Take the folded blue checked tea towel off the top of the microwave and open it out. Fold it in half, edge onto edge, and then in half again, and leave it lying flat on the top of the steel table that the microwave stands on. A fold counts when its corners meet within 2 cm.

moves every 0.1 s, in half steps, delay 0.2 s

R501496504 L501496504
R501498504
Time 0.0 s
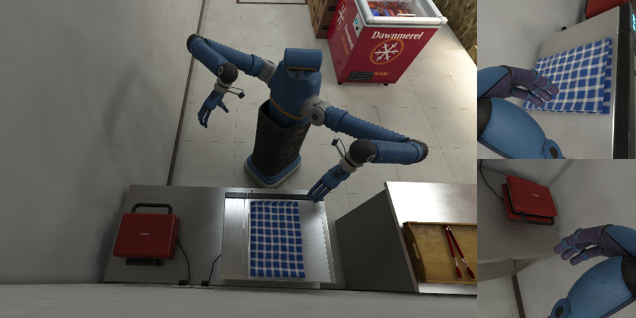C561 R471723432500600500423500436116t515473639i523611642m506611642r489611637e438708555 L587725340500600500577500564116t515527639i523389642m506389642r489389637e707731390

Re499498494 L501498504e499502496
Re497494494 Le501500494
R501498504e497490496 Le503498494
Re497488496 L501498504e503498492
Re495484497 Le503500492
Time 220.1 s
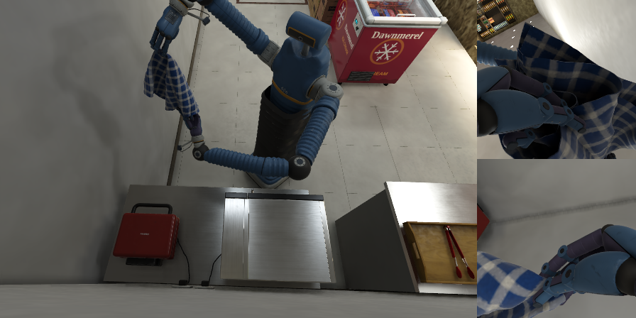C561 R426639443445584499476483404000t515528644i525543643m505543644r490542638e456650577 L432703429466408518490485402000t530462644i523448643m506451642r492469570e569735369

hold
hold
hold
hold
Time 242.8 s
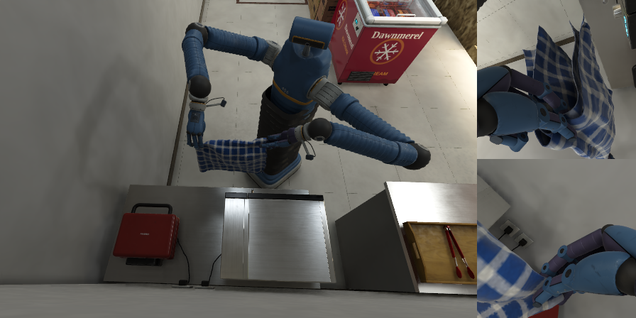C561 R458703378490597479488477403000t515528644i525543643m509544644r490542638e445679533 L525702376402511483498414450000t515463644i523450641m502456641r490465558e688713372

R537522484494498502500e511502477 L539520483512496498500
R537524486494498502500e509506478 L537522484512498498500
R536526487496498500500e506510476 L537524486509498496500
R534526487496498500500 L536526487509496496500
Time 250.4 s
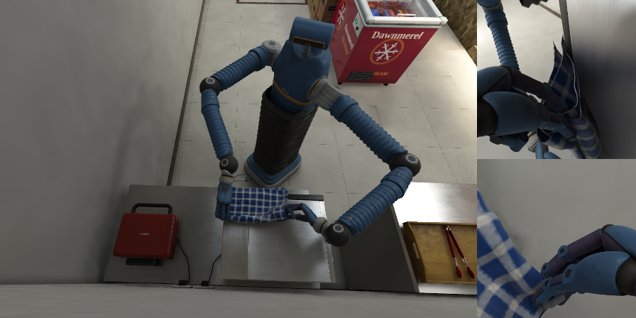C561 R481755316484578440495438421000t515528644i525543643m509544644r490542638e460726487 L549751314415552499497494400000t515463644i523450641m502456641r490465558e684724368

R500504500498500501500
hold
hold
hold
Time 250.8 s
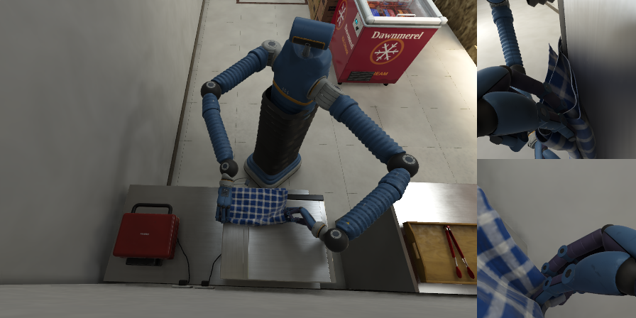C561 R482760314484577438495437423000t515528644i525543643m509544644r489542638e460731486 L549754311418557502497500400000t515463644i523450641m501457641r490465558e681723367

hold
L501496504489502504500
R500500504 L502498506479506508500
L504498505476506509500
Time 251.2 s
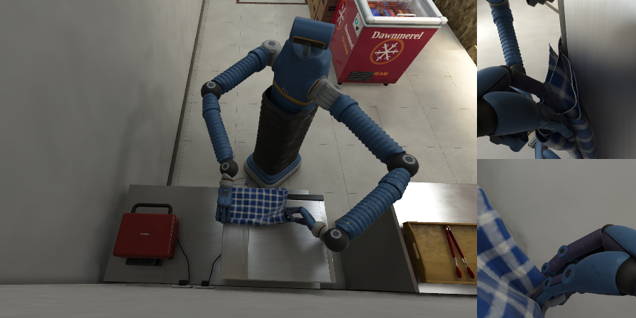C561 R482760314484577438495437423000t515528644i525543643m509544644r489542638e460731486 L549754311418557502497500400000t515463644i523450641m501457641r490465558e681723367

L503498503476506509500
R501498502 L501500504474506510500
L502500506474506512500
L504498505476506511500
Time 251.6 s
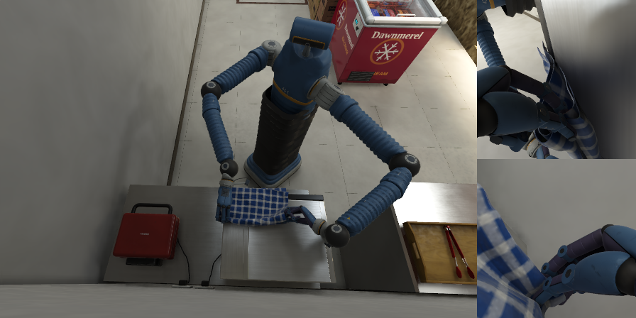C561 R482760314484577438495437423000t515528644i525543643m509544644r489542638e460731486 L549754311414551497494483402000t515463644i523450641m501457641r490465558e684724368

L504498505476506509500
R500498504 L501500504474506510500
L501500504474506512500
L501500504474506512500i497514494
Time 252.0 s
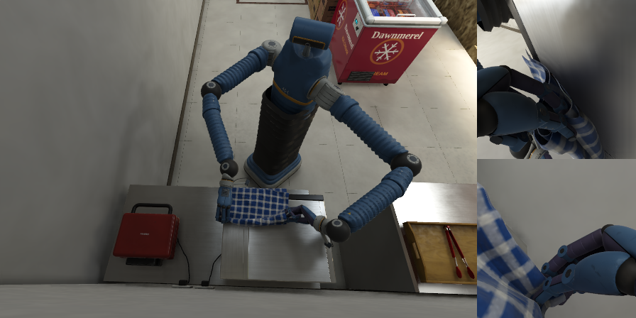C561 R482760314484577438495437423000t515528644i525543643m509544644r489542638e460731486 L549755311410542491491462408000t515462644i523450641m501457641r490465558e688727369

R501496504 L501498504476506509500
L503498503476506509500
L504500505474506512500
R500496504 L503500503474506512500
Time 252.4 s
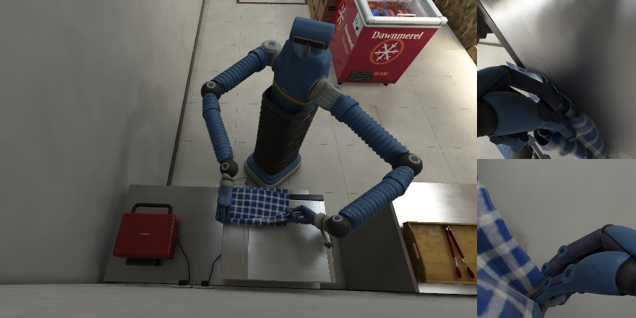C561 R482760314484577438495437423000t515528644i525543643m509544644r489542638e460731486 L549755311407534489491447416000t515462644i523450641m501457641r490465558e692730371

L501500504476506509500
R499494503 L501500504476506509500
L501500504474506512500
L501500504474506512500
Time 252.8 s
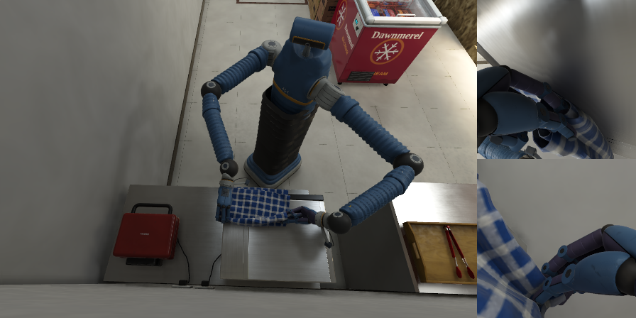C561 R482760314484577438495437423000t515528644i525543643m509544644r489542638e460731486 L549756311404524488492432427000t515462644i523450641m501457641r490465558e695732373

L503500503478504510500
L503496503487502505500
L501494504494502502500
hold
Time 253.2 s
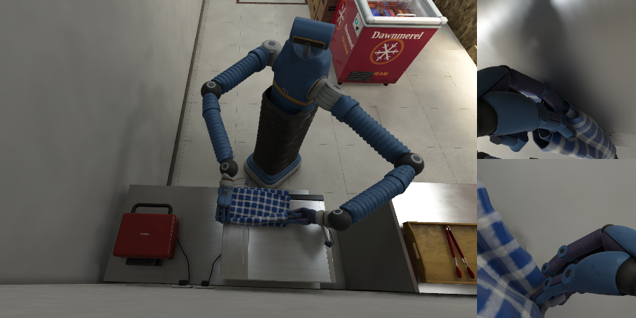C561 R482760314484577438495437423000t515528644i525543643m509544644r489542638e460731486 L549756311402514488496419442000t515462644i523449642m501457641r490465558e699735375

R500496504
Rm496489493
R501494504t501522499i496493494m497497496r500507501 L502494506507498497500
R501490504t500500501i499514500m498515500r500516501 L501494508513496495500
R500490504t500484500i499525500m499523500r500527500 L500492511518496496500
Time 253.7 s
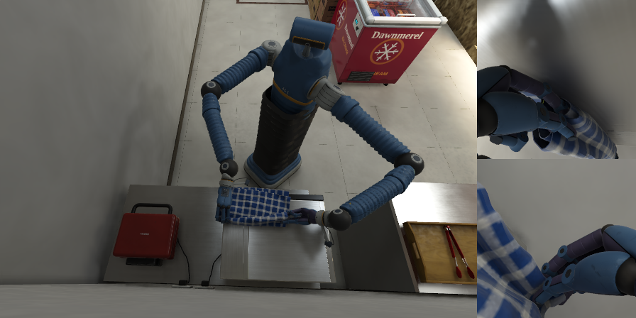C561 R482760314484577438495437423000t515528644i525543643m508544644r489542638e460731486 L549756311402513489495418443000t515462644i523449642m501457641r490465558e699735375

R500490504t500478499i499524499m499518498r500522500 L500492511518496496500
Ri499517499m499515499r500512499 L500494511518496496500
Rt500494499i499506499m500507499r500506499 L500494511518496496500
R501494504 L502494510515496494500
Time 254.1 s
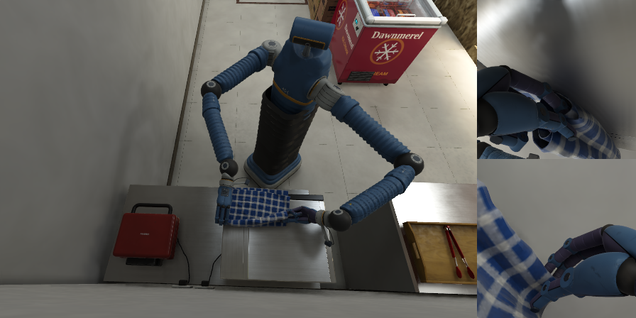C561 R481758314484577438495437423033t515517645i524565643m506564643r489567638e460730486 L549756312402518488495426433000t515462644i523449642m501457641r490465558e698734374

L502492510515496494500
L501492508518496496500
L499494509518496496500
R500494504 L500494511517496494500
